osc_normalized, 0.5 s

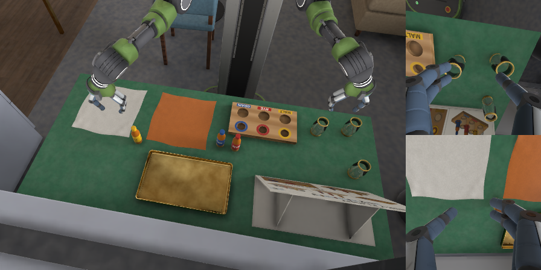R 574 -434 152, -1 3 -100, -18 98 4, 54, tips 0 -36 145, 12 35 146, -12 35 146. L 371 414 151, 0 -1 -100, -9 100 -1, 74, tips 0 46 146, 12 -44 147, -12 -44 147. Base. Camera 1084 8 979, -49 -9 -86, -22 98 2

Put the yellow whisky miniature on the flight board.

[-0.005, 0.000, 0.001, 0.000, 0.000, 0.000, 0.14, 0.000, 0.000, 0.000, 0.000, 0.000, 0.000, 0.000, 0.000, 0.000, -0.002, 0.000, 0.001, 0.000, 0.000, 0.000, -0.17, 0.000, 0.000, 0.000, 0.000, 0.000, 0.000, 0.000, 0.000, 0.000, 0.140, 0.403, 0.078]
